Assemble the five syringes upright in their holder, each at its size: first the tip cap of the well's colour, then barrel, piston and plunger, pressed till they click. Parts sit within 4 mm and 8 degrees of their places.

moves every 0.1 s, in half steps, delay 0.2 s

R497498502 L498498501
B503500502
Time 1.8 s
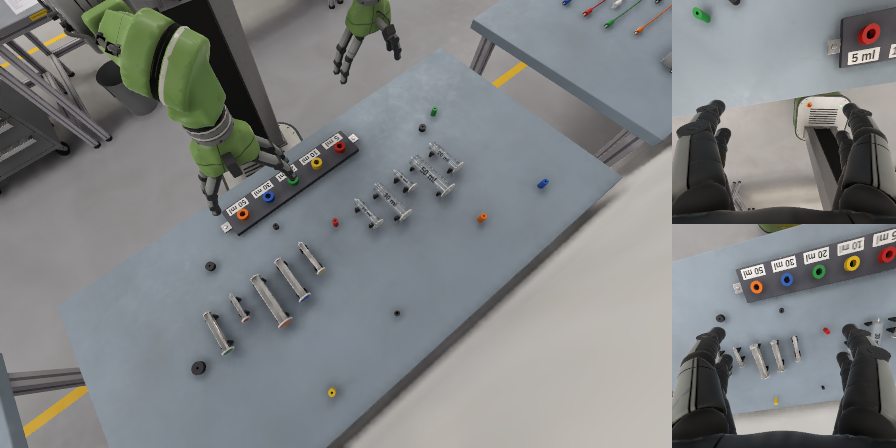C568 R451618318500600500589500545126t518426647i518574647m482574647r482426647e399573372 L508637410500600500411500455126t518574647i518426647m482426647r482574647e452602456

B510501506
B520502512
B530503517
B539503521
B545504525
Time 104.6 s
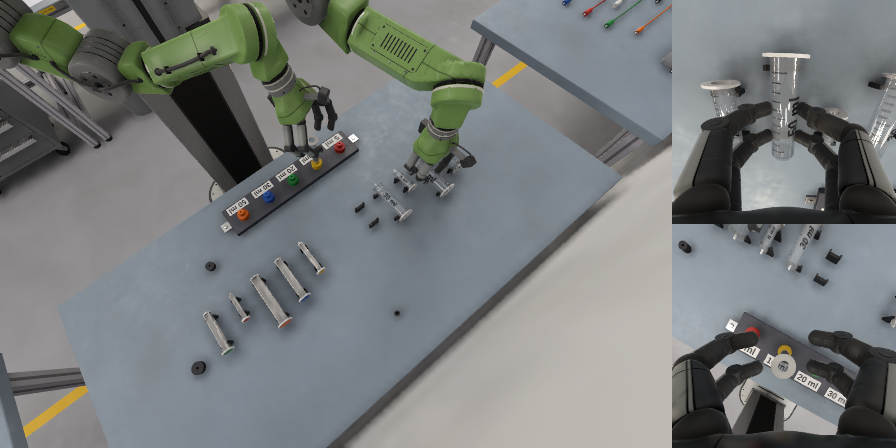C568 R480641356535593486463500407049t518467632i518532631m482532631r482468631e382599373 L542663349500600500421500438023t519520645i518480645m482480645r482519645e483584397

R460476450500520500500 L442448486481502488500
R443486427500530500500 L421440478473502483500
R436494415498534501500 L410438475470502481500
R435496413497534499500 L410442475469504479500
R437498412497536499500 L410454475469504479500
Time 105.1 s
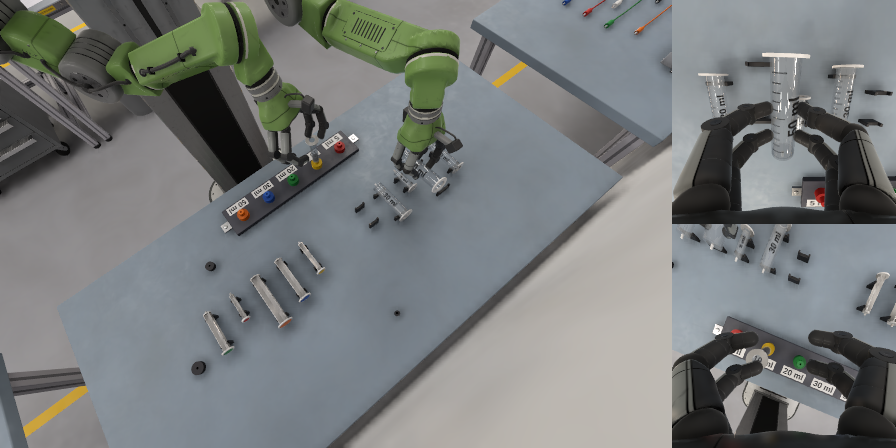C568 R472636346533592481450500413049t518467632i518532631m482532631r482468631e378598372 L532651345509599486420498440023t519520645i518480645m482480645r482519645e469590406

R439502411498536501500 L408464476470504481500i500524490m500525489
R440506410498536501500 L407474477468504482500
R443510411498536501500 L408482479467504480500
R443512411496536500500 L406492480467504480500
R443512411496536500500 L403498480467504480500
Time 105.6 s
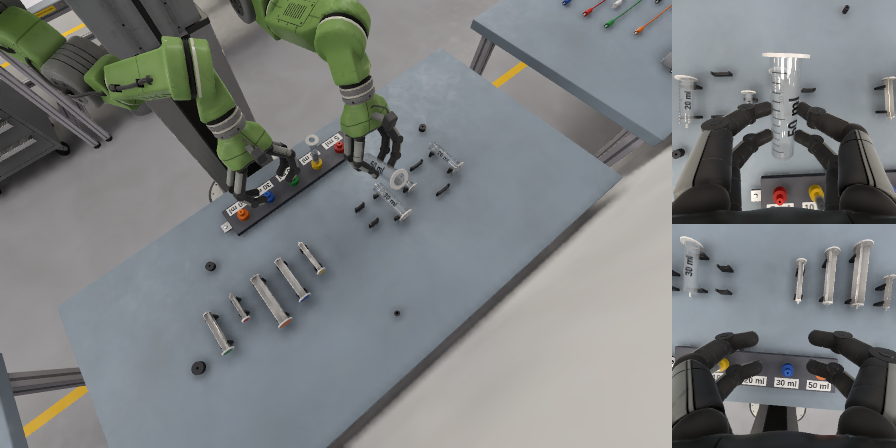C568 R456636322526592471425500433049t518467632i518532631m482532631r482468631e371599370 L508639338526587459418497443023t519520645i518480645m482480645r482519645e446599424

R443516411497534499500 L403506480467504480500
R446522411498534501500 L404512481467504480500
R449526409498536501500e510498475 L402516482467504480500e489510544
R452526410497536499500 L401516483466504479500
R452526410497534499500 L397518485464504480500
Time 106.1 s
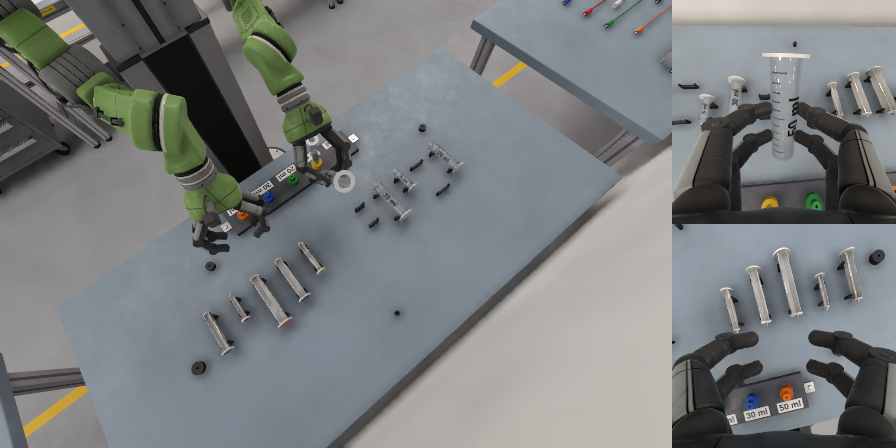C568 R440640297515592463408500461049t518467632i518532631m482532631r482468631e371601366 L484639332539566436416497446023t519520645i518480645m482480645r482519645e434606444

R452528410497534499500 L397520488464506480500
R452528410496534500500 L397518488467506480500
R453530407496534500500 L393518490467506480500
R456528405497536499500 L391516494467506480500
R460526405497536499500 L394516499469504479500
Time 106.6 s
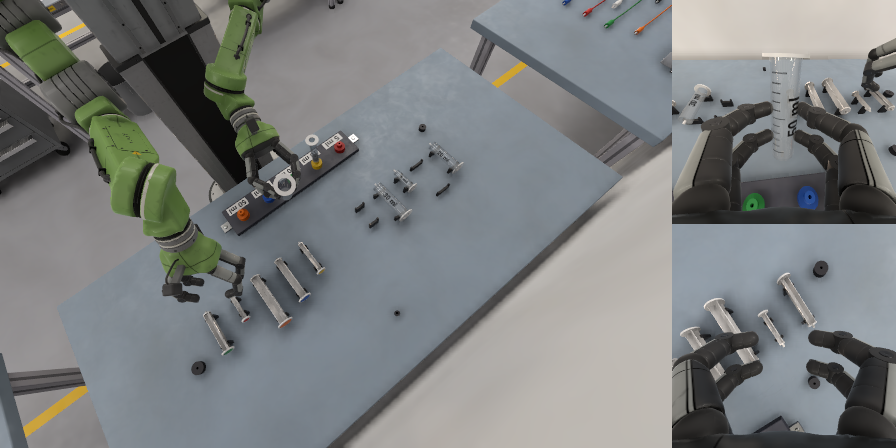C568 R429647275504592460401500489049t518467632i518532631m482532631r482468631e376601356 L461642328546539420414498449023t519520645i518480645m482480645r482519645e439611454

R465524404497534499500 L409512501473504483500
R468524405497532499500 L428508504478504487500
R475518417497528499500 L451506504485502491500
R482512436497522499500 L467504504491502494500
R488508458497516499500 L483502503495500496500
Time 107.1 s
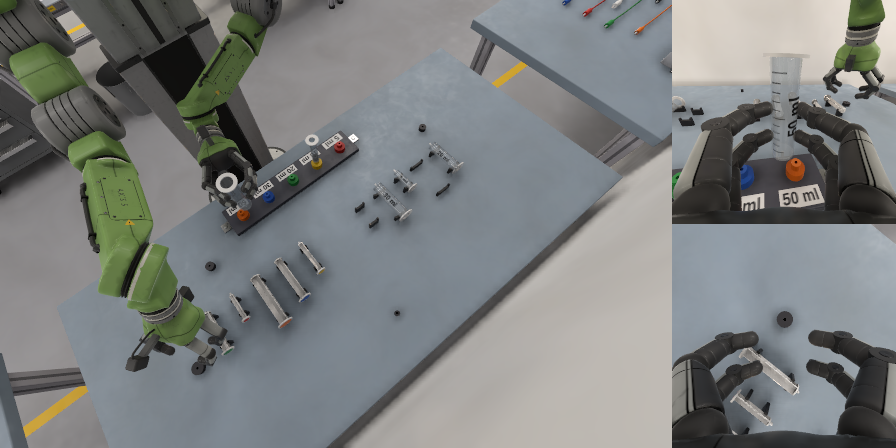C568 R416656246490591460403500524049t518467632i518532631m482533631r482468631e382597337 L433645326547506412412499453023t519520645i518480645m482480645r482519645e441618444

R492504472497510499500 L495502503
R496500486497506499500 L499500503
R499498494
hold
hold
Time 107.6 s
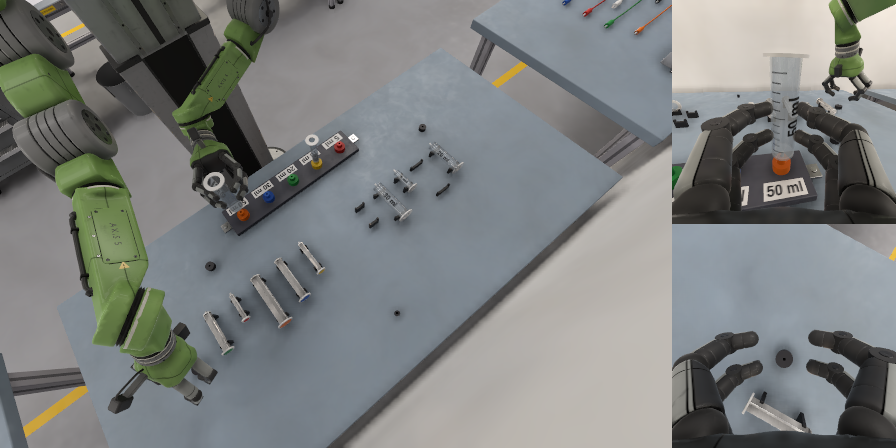C568 R413659234485591461407501537049t518467632i518532631m482533631r482468631e385592326 L428646326547500412412500453023t519520645i518480645m482480645r482519645e440618441

R501498502
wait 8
R502498503 L500500504
R503498505 L503500505
hold
hold
hold
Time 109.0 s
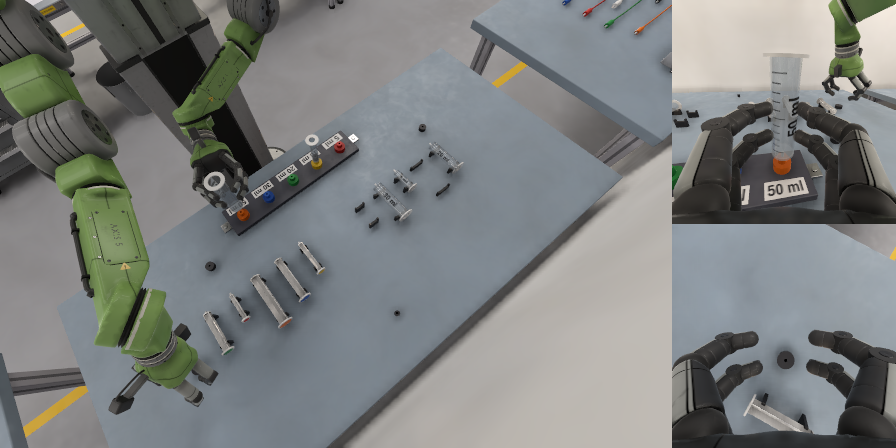C568 R413659234485591460407501537049t518467632i518532631m482533631r482468631e386592326 L428646327547500412412500453023t519520645i518480645m482480645r482519645e440618441

R498516504501500502500t500505499i500495499m500495499r500505499 L502504499
R498534504 L506508494
R499538503 L505508492
R499530503t500505500i500495500m500495500r500505500 L503506493
R499520503t500506500i500495500m500495500r500505500 L502504496t499484494r500473487
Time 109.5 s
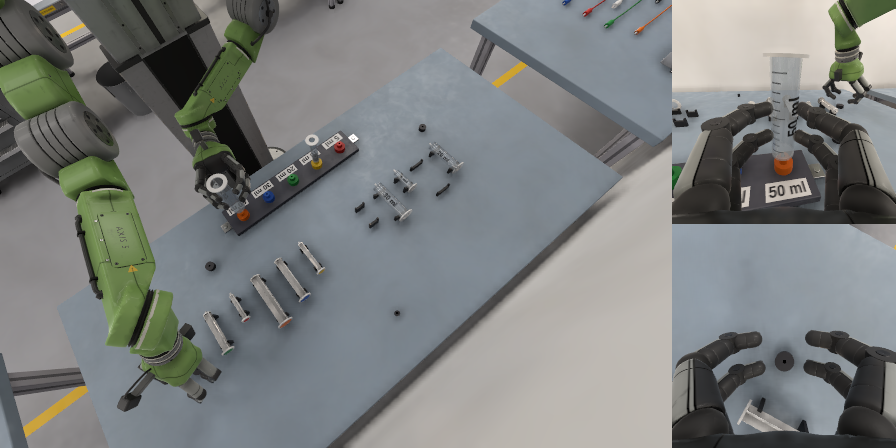C568 R413663234484591461407500538042t518471631i518529631m482529631r482471631e386593326 L429647326547500412412500453023t519520645i518480645m482480645r482519645e440619441

R499510503i500495500m500495500r500505500 L502504499
Ri500495500m500495500r500505500 L501504502
Rt500501500i500495500m500495500r500505500 L503506501i500523491r500474487
Rt500502500i500495500m500495500r500505500 L503508501
Rt500503500i500495500m500495500r500505500 L502510503m500524490r500474488
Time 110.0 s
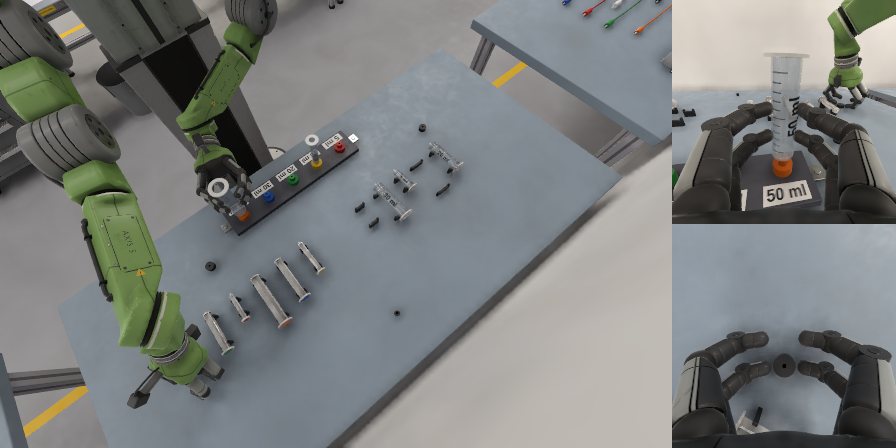C568 R413668235484591461407500538028t518478631i518522630m482522630r482478631e387593325 L429649325547500412412500453024t518520645i518480645m482480645r482519645e439619440

Rt500504500i500495500m500495500r500505500 L500518504t500484494r500475488
Rt500504500i500495500m500501500r500500499 L500524504
Rt500504500i500495500r500499499 L501526506
Rt500504500i500495500m500501499 L503526505
Rt500504500i500495500 L503520505i500524490r500477491
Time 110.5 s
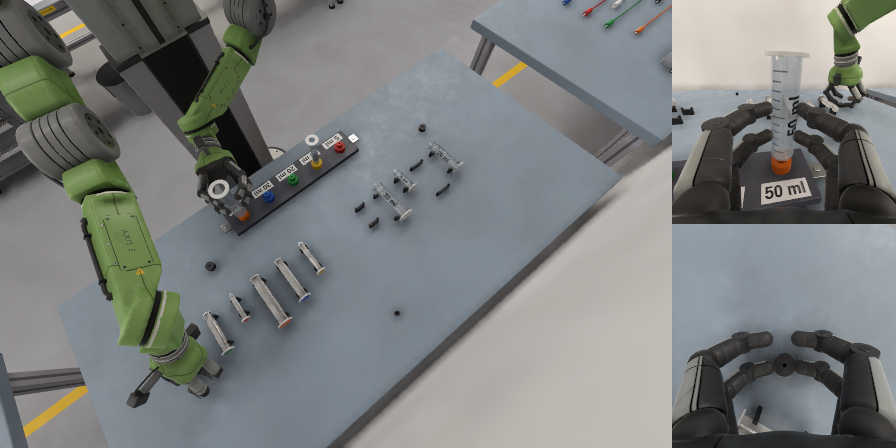C568 R413668235484591461407500537016t518483631i518514630m482519631r482481631e387593325 L429651325547499412412499453024t518520645i518480645m482480645r482519645e438619439

Rt500504500i500495500
Rt500504500i500495500 L503514505
Rt500503500i500495500 L503510505
Rt500503500
Rt500503500
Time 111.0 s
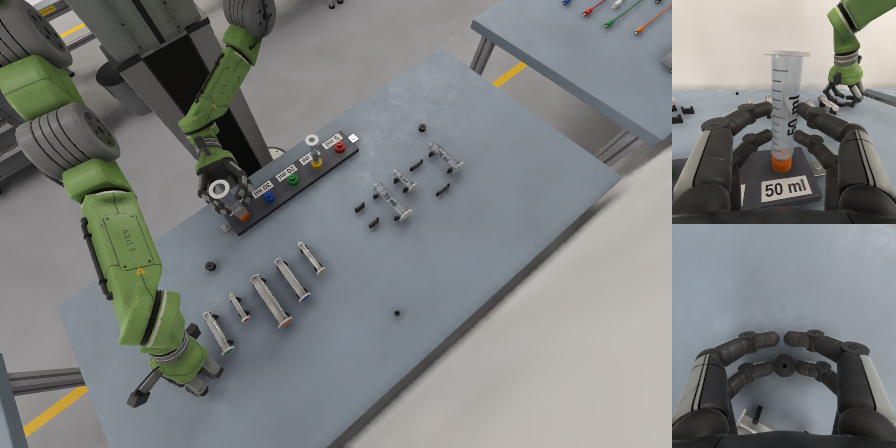C568 R413668235484591461407500537002t518489631i518507631m482520630r482481630e387593325 L429651325547499412412499453024t519520645i518480645m482479645r482519645e438619438

Rt500503500 Lt500485494i500523491m500523491r500478491
Rt500503500
Rt500504499
Rt500499499
Rt500501498i500496498m500497499r500503499
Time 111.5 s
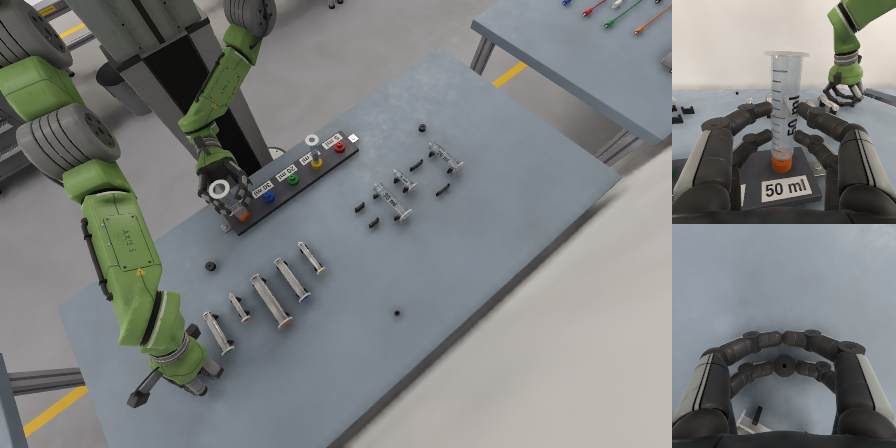C568 R413668235484591461407500537000t518492631i518506631m482520630r482481630e387593325 L429651325547499412412499453024t519520645i518480645m482479645r482519645e438619439

Rt500501498
R500500500t500504497i500493495m500493497r500507497
Rt500501499i500497498m500498499r500502499
R500500500t500501499
hold
hold
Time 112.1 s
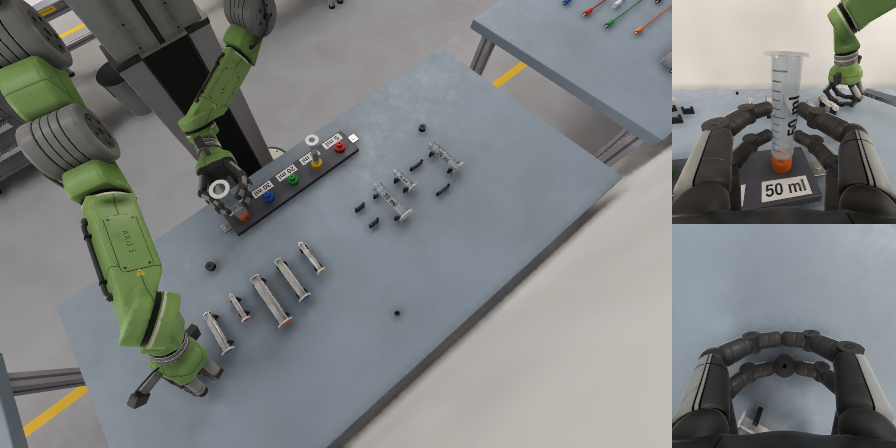C568 R413668234484591461407500537000t518492630i518504630m482518630r482482630e387593325 L429651325547499412412499453024t519520645i518480645m482479645r482519645e438619439

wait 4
Rt500501499
hold
hold
L500506504500500500500t500486495i500521492m500521492r500480492
L498500504t500494498i500510497m500510497r500491497
Lt500501500i500500501m500500501r500500501
Lt500501500i500499500m500499500r500501500
Ri500498499 L498500504t500501500i500499500m500499500r500501500
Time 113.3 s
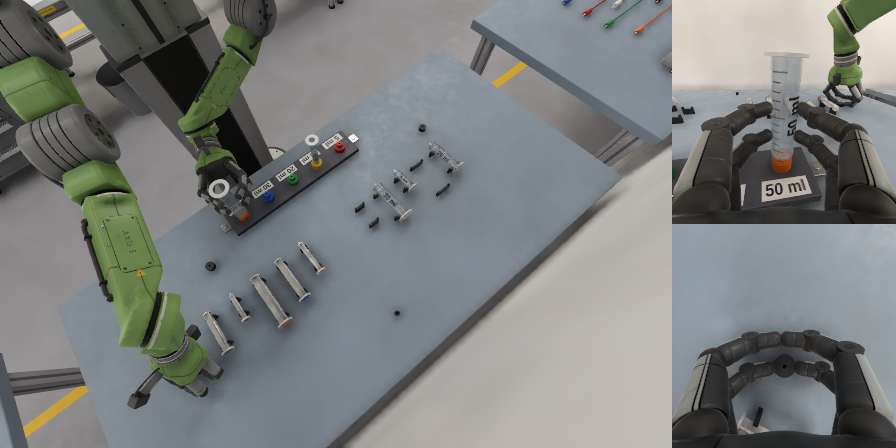C568 R413668234484591461407500537000t518491630i518504630m482519630r482482630e387593325 L429650325547499412412500453025t519520646i518480646m482479646r482520645e438619439

R500496504 L495500508t500502499i500498499m500498499r500502499
R502480515501496502500 L487500522t500504500i500497500m500497500r500503500
R507462531503490501500 L480498540t500510500i500490500m500490500r500511500
R513452560505482501500 L488492561508500505500t500513501i500487501m500487501r500514501
R518452587510472501500 L511488571516498511500i500489501r500512501
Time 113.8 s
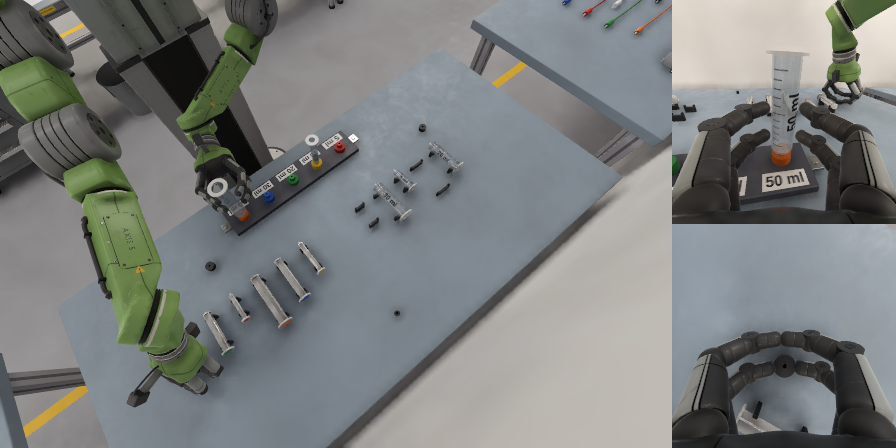C568 R413667235484591461407499536000t518491630i518504630m482519630r482482630e386594326 L428651327547500412412500453031t519524645i518477646m482476646r482522645e439619440

R521452600513468502500 L543486558524498516500
R521450600513466502500 L569482535528496518500i500497500
R523448596514466503500 L583474517530496519500t499501500
R520446591514468503500 L585468504530496519500r500501500
R521442588514468503500 L582462497530496519500t500501500
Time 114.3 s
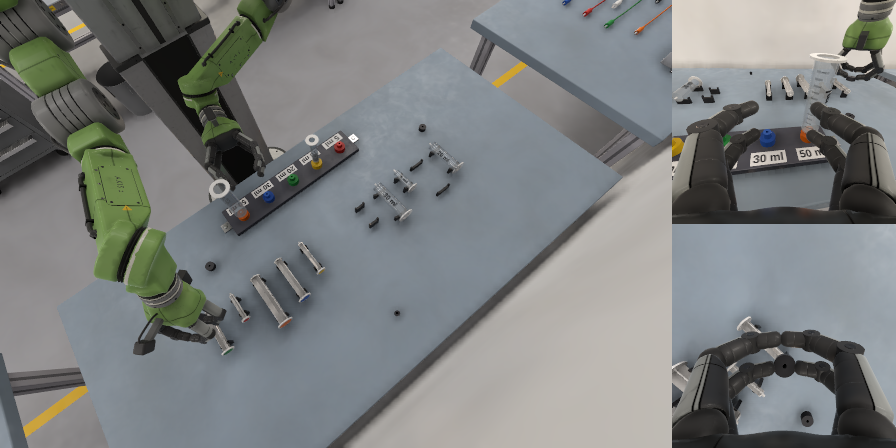C568 R419652259494594466400496509000t518491630i518504630m482519630r482482630e380598343 L437648341547523415413498451057t519537646i518463647m482463647r482536646e449614453

R519440589514466503500 L581458490530496519500
R520438591515466502500 L582454488529496520500
R520442591515466502500 L583454487529496520500
R521448592515466502500 L584456484530498519500
R522456597514466503500 L584458479530498519500
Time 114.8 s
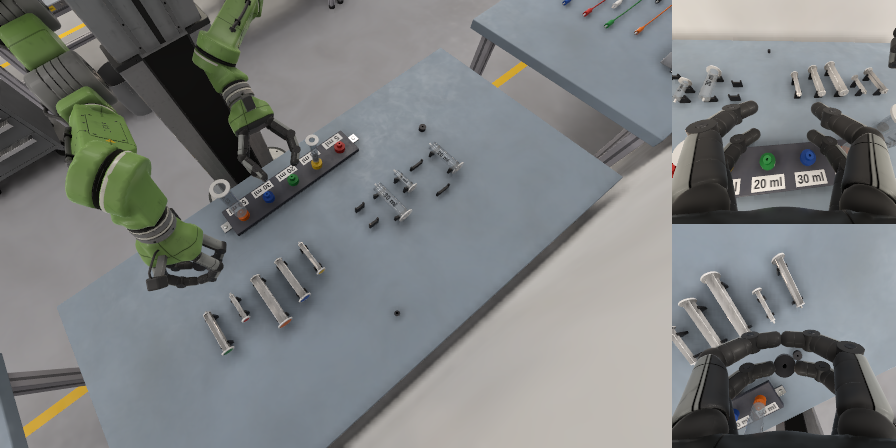C568 R425637284501597476403495478000t518491630i518504630m482519630r482482630e376594355 L459638339542554427415496448058t519537646i518463647m482463647r482537646e440607463

R525470602514466503500e488488531 L584464479530498519500e497494396
R525484602515466502500e492504526 L581472483532498518500
R521494588513472502500 L580484486533496520500
R516498572510478501500 L580494486533496520500
R511500552508484502500 L578508490532496518500
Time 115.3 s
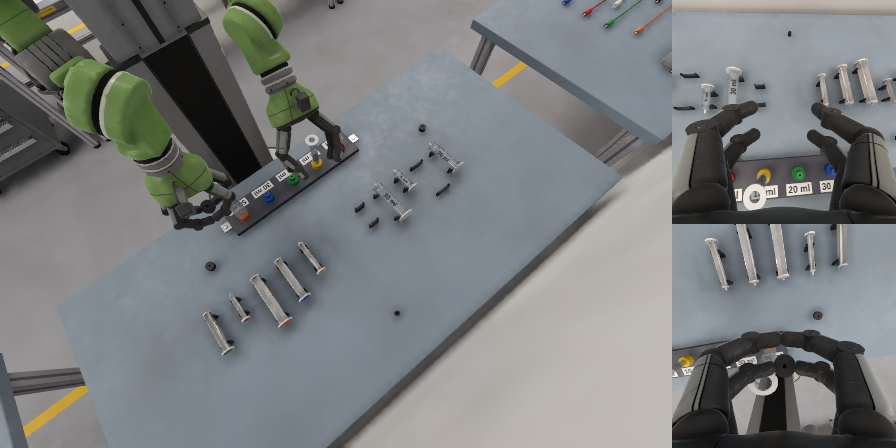C568 R431628310505599487414497448000t518491630i518504630m482519630r482482630e372591364 L482630335531578446417496445058t519537646i518463647m482463647r482537646e435604440

R508498535505490501500 L576520491530496519500
R504500521504494500500e501508502 L574536495530496519500
R500500512e500510500 L572550496530498519500
Re502504499 L569560498532498518500
L566562497529496517500
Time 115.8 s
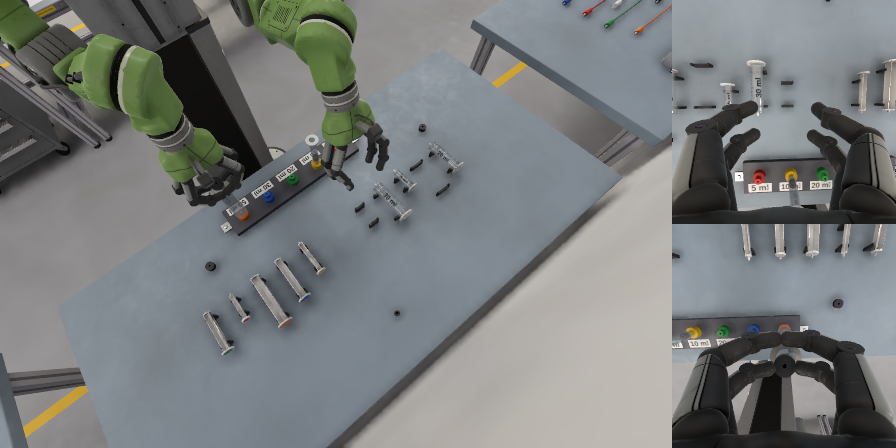C568 R433628320505600492421499439000t518491630i518504630m482519630r482482630e371591367 L503637332516595473419497441058t519537646i518463647m482463647r482537646e450596415

L555556497526496515500
L542546496519498512500
L525532494513498506500
L512524493509500504500
L504514495
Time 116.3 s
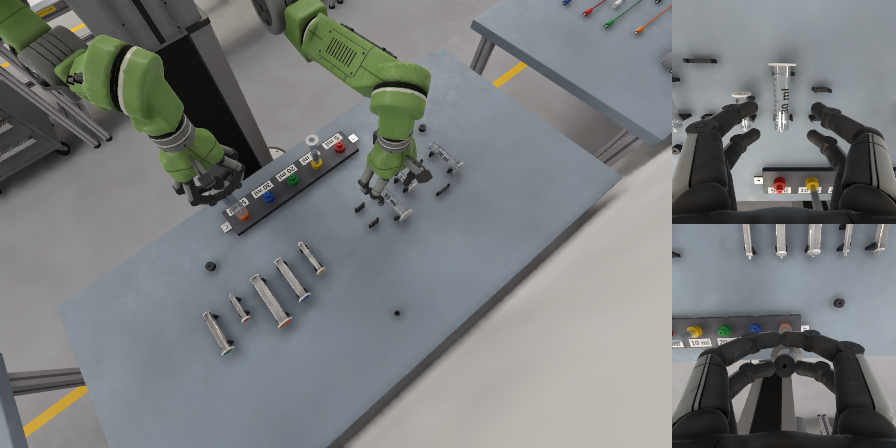C568 R433628320505600493421500439000t518491630i518504630m482519630r482482630e371592367 L518651332501600496421499439058t519537646i518463647m482463647r482537646e468587396

L501506497500500500500
L498502501500498500500
hold
hold
hold
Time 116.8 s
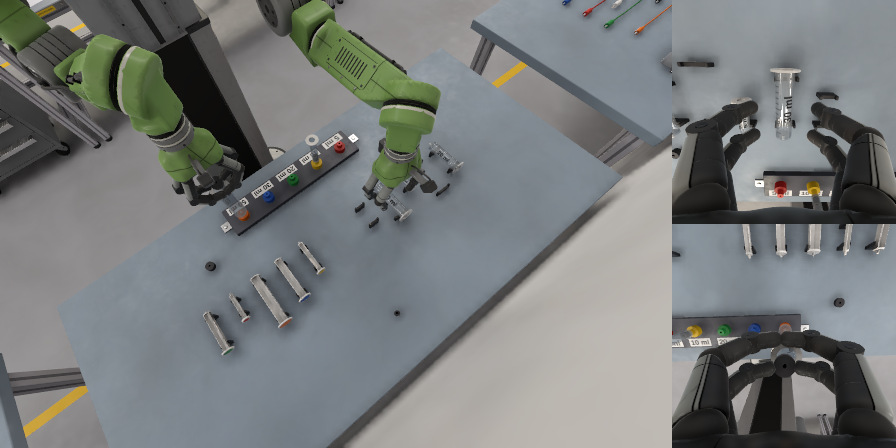C568 R433628320505600493421500439000t518491630i518504630m482519630r482482630e371592367 L519654330500600500421499439058t519537646i518463647m482463647r482537646e471585392

hold
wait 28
R496504500500498500500 L498516501t500498500i500502500m500502500r500498500
R493508500 L498534501t500492500i500508500m500508500r500492500
R496508500 L497538502502500499500t500488500i500512500m500512500r500488500
R500506500 L498530501t500488500i500512500m500512500r500488500
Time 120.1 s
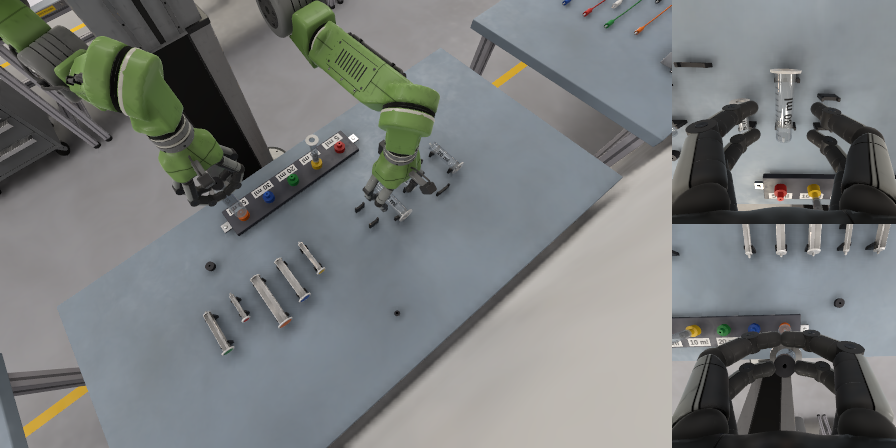C568 R433629320505600493421499438000t518491630i518504630m482519630r482482630e370592367 L519657331500600500421500439056t519536646i518464647m482464647r482536646e471586391

R500504500 L498520501t500488500i500512500m500512500r500488500
L498510501t500497500i500505499m500505499r500495499
R499502498 Lt500489496i500517494m500517494r500483494
R501502497499500498500 Lt500497500i500503500m500503500r500497500
R500500500490500492500 Lt500493498i500510497m500510497r500490497
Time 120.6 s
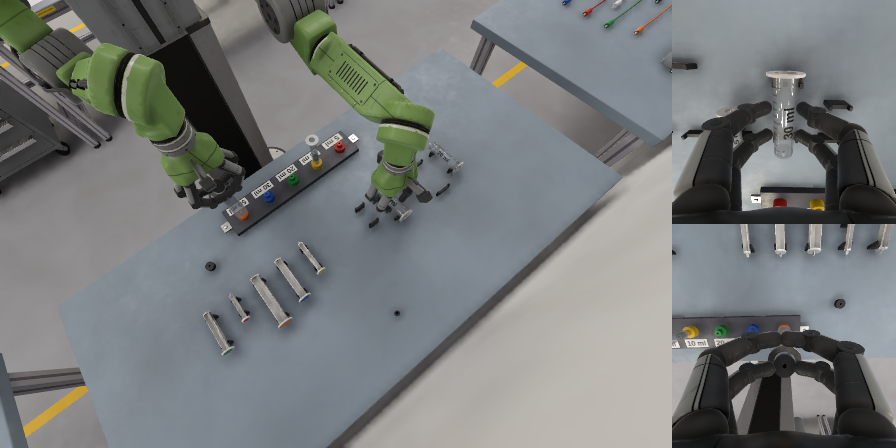C568 R433631320505600493421500438000t518491630i518504630m482519630r482482630e370593367 L519663330500600501421500439025t519521646i518479646m482480646r482521646e472588391

R499498503482498485500 Lt500484494i500523491m500523490r500477491
R494500506478498483500 Lt500477489i500533483m500534482r500467483
R493498507478500483500 Lt500479490i500530484m500531484r500470484
R495498508481500484500 Lt500480491i500528486m500528486r500471486
R496498505482500485500 Lt500481492i500526487m500527487r500473487
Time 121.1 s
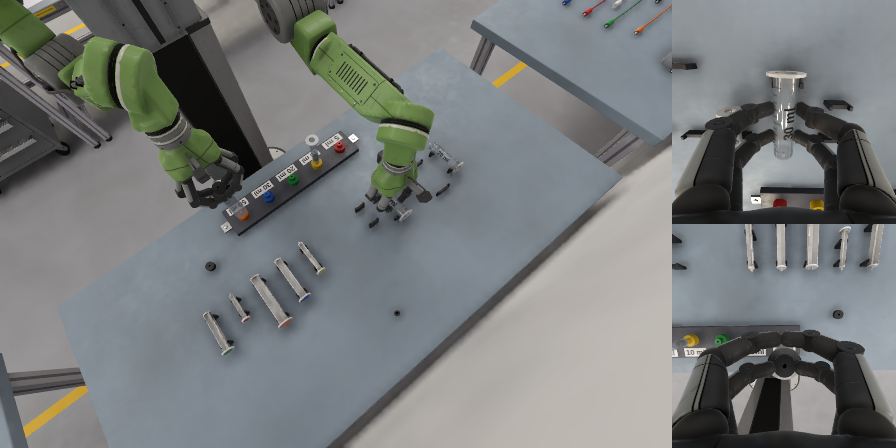C568 R433631319515597480422499438000t518491630i518504630m482519630r482482630e365598371 L519663330500600500421500439019t519518646i518483645m482483645r482518645e472588391

R498498504 Lt500482492i500526488m500526488
R498498504496500498500 Li500525488r500474488
R498500501
R498500501
hold
